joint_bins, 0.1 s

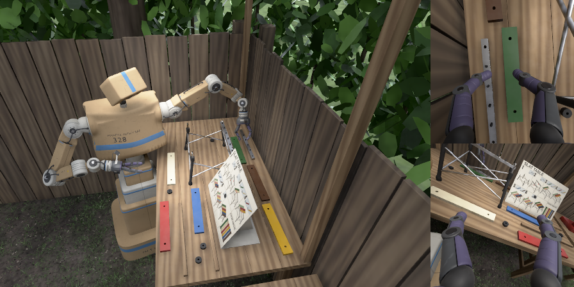R joints 20 36 -34 143 -45 -18 126, 273 3 157, 23 95 -22, 91 -13 39, 126, tips 0 -74 146, 0 74 147. L joints -6 123 -87 75 48 44 -160, 199 708 109, 41 -14 -90, -29 -96 1, 38, tips 0 28 146, 0 -27 147. Torso joints 372. Base. Camera 1451 -72 1151, -73 33 -60, 41 91 1

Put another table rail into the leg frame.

128 128 128 128 128 128 128 255 128 128 128 128 128 128 131 126 125 124 129 130 128 76 128 128 128 128 128 128 128 128 128 128
